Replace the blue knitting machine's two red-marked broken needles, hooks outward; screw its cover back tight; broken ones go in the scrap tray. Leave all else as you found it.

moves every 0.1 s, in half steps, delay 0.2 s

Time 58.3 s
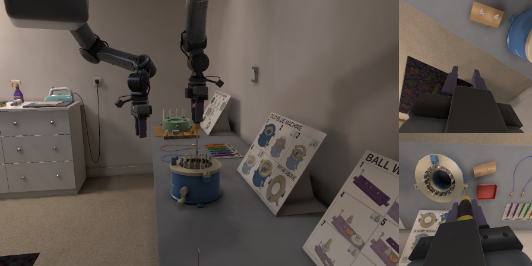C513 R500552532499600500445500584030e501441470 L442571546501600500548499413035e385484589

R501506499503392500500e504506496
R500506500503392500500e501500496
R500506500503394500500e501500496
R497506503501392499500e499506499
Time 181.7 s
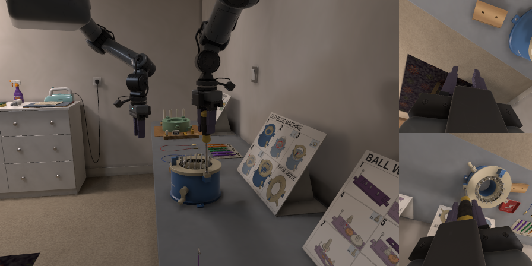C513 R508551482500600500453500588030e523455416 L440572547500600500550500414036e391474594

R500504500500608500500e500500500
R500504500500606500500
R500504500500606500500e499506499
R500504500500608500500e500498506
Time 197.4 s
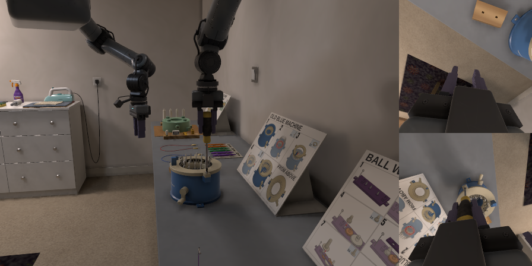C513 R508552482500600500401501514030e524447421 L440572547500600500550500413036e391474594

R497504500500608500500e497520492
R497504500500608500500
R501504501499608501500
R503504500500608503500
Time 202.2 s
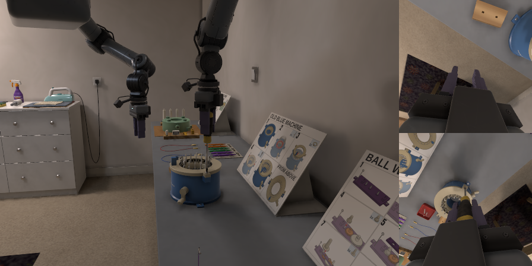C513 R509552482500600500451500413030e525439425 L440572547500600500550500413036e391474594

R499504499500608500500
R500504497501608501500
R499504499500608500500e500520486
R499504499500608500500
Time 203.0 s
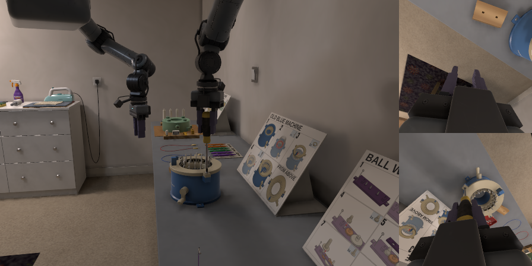C513 R508552482500600501415500553030e524450418 L440572547500600500550500413036e391474594

R499504499500610500500e496522493
R500504500500608500500
R499504501500608500500
R499504499500608500500e499504501
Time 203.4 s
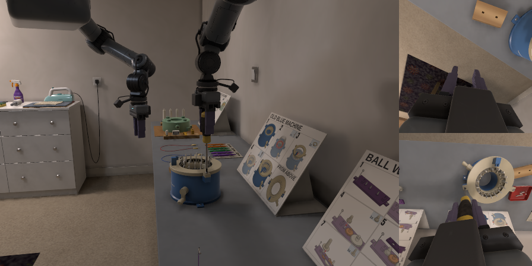C513 R508552483500600500481500598030e523455417 L440572547500600500550500413036e391474594

R500504500500608500500e501494501
R501504501499608501500e500502500
R500504500500608500500e500500503
R500504500500608500500
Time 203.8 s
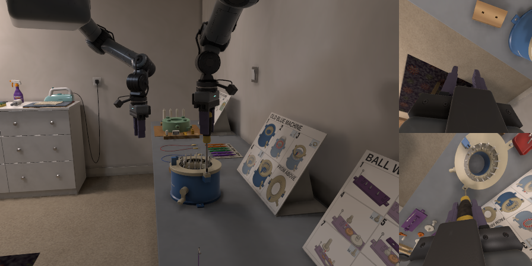C513 R509552483500600500558500581030e523455417 L441572547500600500550500413036e391474594

R500504500500608500500e500500500
R500504500500608500500e501494501
R501504499501608501500
R500504497501608501500e500500497
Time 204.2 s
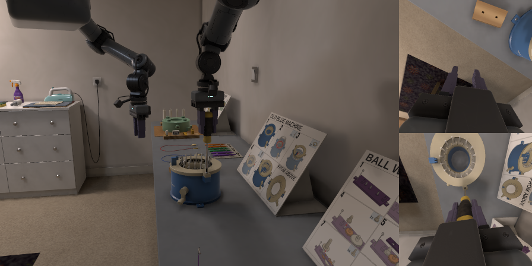C513 R509552483500600500599500513030e523455417 L441572547500600500550500413036e391474594

R500502500500598500500
R499496499500546500500
R499490501500486500500e504484498
R500490500501438501500
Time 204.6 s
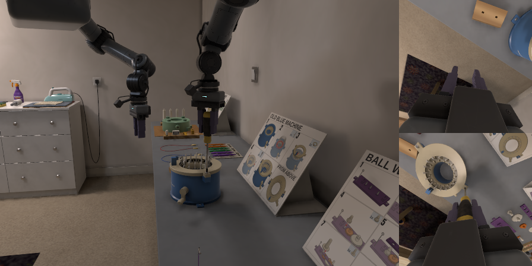C513 R509552483500600500583500444030e523456417 L440572547500600500550500413036e391474594

R499496501500406500500
R499500499500394500500
R497500503500392500500e505474513
R500498500500392500500
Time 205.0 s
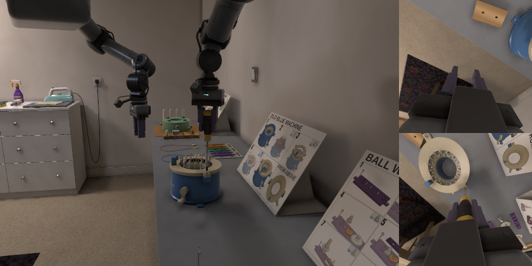C513 R509551483500600500600500495030e524451418 L440572547500600500550500413036e391474594

R500498500500392500500
R499500499500392500500
R499500499501392499500
R497500497501392499500
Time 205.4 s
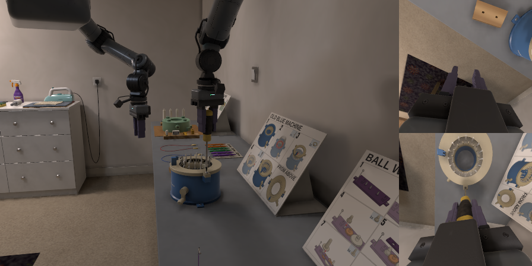C513 R509551483500600500571500570030e524446420 L440572547500600500550500413036e391474594

R500500500500392500500
R500500500500392500500
R501498499500392500500
R500498497500392500500e500472514
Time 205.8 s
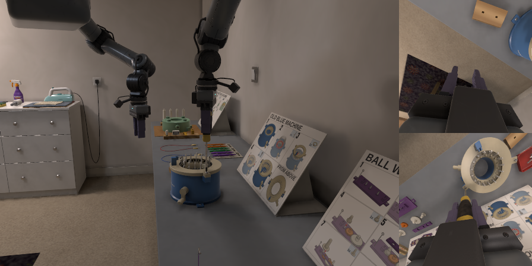C513 R508551483500600500495500600030e525442422 L440572547500600500550500413036e391474594

R500498500500392500500
R500500497501392499500
R501500499500392500500e500492503 Le499500499
R503500497500392500500 Le503494500
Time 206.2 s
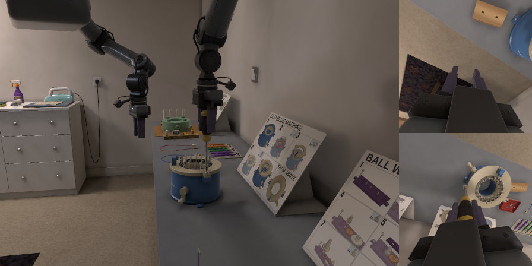C513 R508551482500600500423500563030e525437425 L440572547500600500550500413036e391475594

R501500501500392500500e500502497 Le504494501
R503498503500390500500
R501500499500392500500e498504496
R501498499501392499500
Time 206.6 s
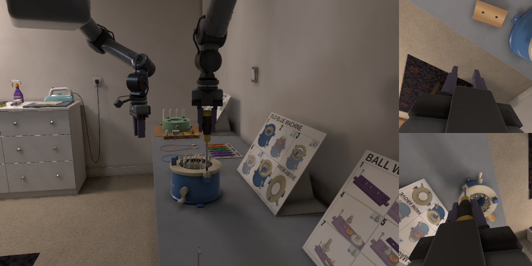C513 R509551482500600500401500485030e525436426 L440572547500600500550500414036e391474594

R500502500500396500500e500496503 Le501500499
R500508503500422500500
R500514500500452500500e500522494
R501508499500476500500e501522487
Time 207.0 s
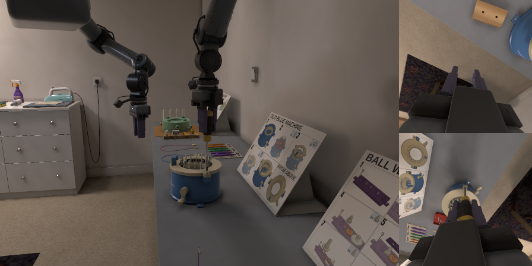C513 R509551482500600500441500419030e525436426 L440572547500600500550500413036e391474594

hold
hold
hold
R499504499500546500500
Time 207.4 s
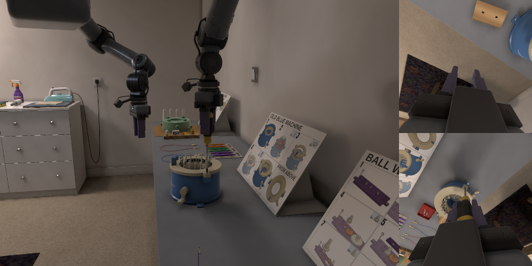C513 R509552482500600500455500411030e525439425 L440572547500600500550500414036e391474594

R499504499500592500500
R499504499500606500500
R499504499500608500500
R499504499500608500500
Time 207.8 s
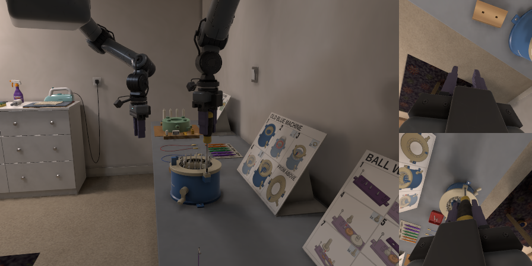C513 R509552482500600500421500438030e525443422 L440572547500600500550500413036e391474594

R499504499500608500500e498520490
R497504500500608500500
R497504500500608500500
R497504500500608500500
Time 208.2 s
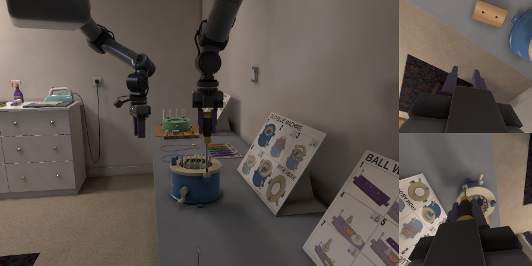C513 R508552482500600500401500515030e524448420 L440572547500600500550500413036e391474594

R499504499501608501500
R501504499500610503500
R500504503499610501500e496522496
R499504501499608501500
